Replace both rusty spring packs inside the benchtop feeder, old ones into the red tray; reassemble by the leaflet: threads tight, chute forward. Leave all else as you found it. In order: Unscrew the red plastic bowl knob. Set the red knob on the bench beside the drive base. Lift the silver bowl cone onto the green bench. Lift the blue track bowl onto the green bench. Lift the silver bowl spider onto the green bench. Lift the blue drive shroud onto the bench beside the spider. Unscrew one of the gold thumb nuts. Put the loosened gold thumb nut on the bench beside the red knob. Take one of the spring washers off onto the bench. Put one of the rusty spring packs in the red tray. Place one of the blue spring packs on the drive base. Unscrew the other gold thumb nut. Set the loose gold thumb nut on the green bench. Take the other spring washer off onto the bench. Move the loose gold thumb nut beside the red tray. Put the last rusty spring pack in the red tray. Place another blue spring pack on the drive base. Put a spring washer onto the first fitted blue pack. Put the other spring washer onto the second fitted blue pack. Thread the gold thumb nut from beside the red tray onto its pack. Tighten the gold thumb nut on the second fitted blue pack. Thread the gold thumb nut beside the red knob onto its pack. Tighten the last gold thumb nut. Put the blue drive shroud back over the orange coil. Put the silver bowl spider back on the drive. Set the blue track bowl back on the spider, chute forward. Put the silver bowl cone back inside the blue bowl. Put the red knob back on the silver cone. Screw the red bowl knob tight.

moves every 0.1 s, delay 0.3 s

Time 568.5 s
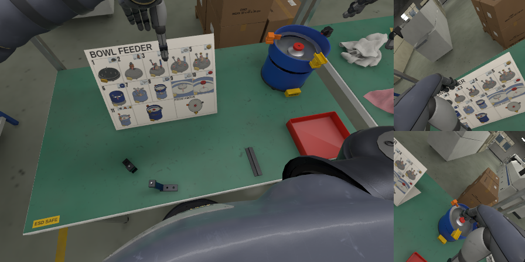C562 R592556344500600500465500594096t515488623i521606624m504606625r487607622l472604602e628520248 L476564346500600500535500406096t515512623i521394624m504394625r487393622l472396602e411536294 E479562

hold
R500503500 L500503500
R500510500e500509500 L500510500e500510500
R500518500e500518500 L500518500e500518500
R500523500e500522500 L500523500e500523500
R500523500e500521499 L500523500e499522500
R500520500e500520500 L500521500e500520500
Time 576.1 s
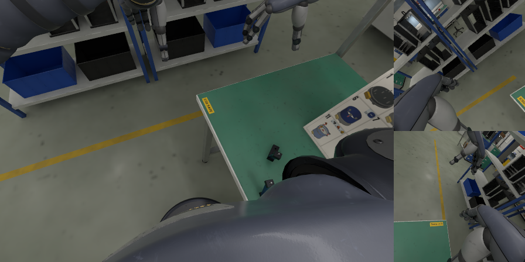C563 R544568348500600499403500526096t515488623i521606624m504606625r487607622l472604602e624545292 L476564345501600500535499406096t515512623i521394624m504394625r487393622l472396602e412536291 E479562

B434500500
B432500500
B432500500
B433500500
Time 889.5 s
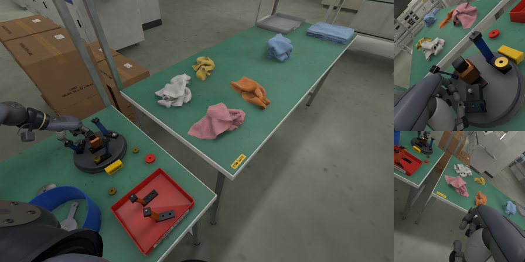C548 R608572285501600500444500583012t517528607i517566607m506544574r490540566l478539559e633546191 L384635361500600500420500440005t518468607i518441609m506455565r490457557l478459552e370546282 E520548

L500501500
L500503500
L500503500500500501500t499497498l500499500
L500503500
hold
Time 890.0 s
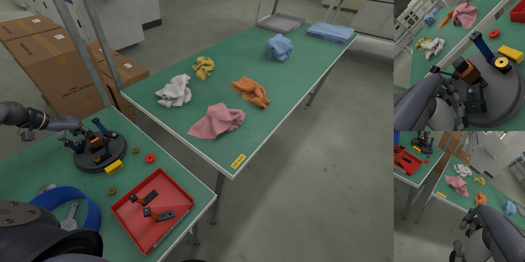C548 R608572285501600500444500583012t517528607i517566607m506544574r490540566l478539559e632546191 L383635361500600500420500440005t518468607i518441609m506455565r490457557l478459552e370547282 E520548

hold
hold
L500503500
L500505500
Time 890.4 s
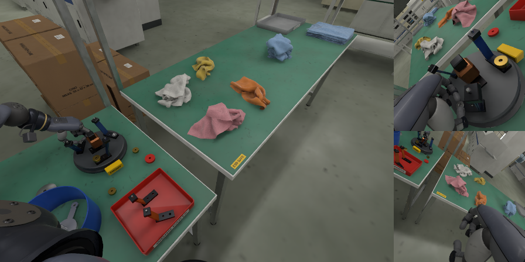C548 R608572285501600500444500583012t517528607i517566607m506544574r490540566l478539559e632546191 L383636361499600500420499440005t518468607i518441609m506455565r490457557l478458552e370547282 E520548

L500504500
hold
hold
L500500500
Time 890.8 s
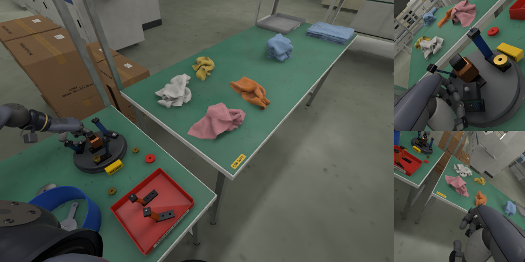C548 R608572285501600500444500583012t517528607i517566607m506544574r490540566l478539559e632546191 L383638361499600500420499440005t518468607i518441609m506455565r490457557l478458552e370548283 E520548

Li501504497
Lt500499499i500501499
Lt500501500i500499500
L500499500t500503500i500498500
Lt500504500i500496500
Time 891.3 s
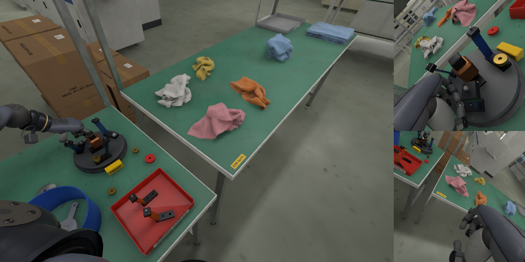C548 R608572285501600500444500583012t517528607i517566607m506544574r490540566l478539559e632546191 L383638361499600500420499440005t518468607i518441608m506455565r490457557l478458552e370548283 E520548

Li499494500m500501503r500501502l500501502
Lt500501500m500501505r500502504l500501504
Li499498500m500500506r500500504
Lm500500506r500500504l501501504
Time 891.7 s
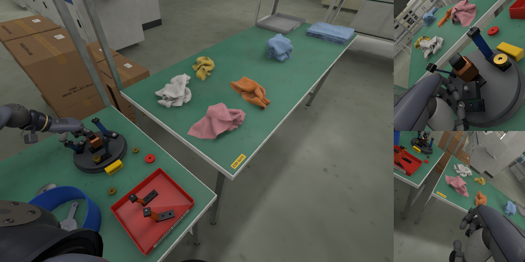C548 R608572285501600500444500583012t517528607i517566607m506544574r490540566l478539559e632546191 L383638361499600500420499440011t518472607i518437608m506456565r490458558l478459552e370548283 E520548

Lr500499503l501501503
Lm500500503r500500502l501501503
Lr500500502
hold
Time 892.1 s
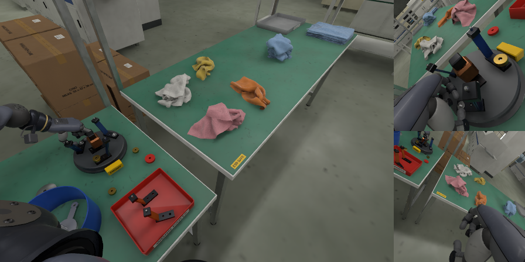C548 R608572285501600500444500583012t517528607i517566607m506544574r490540566l478539559e632546191 L383638361499600500420499440011t518472607i517435608m506456573r490458563l478460558e370548283 E520548

L500495500r500501501
L500490500r500501501
L500484500
L500481500r500501501
L500487500t500500499
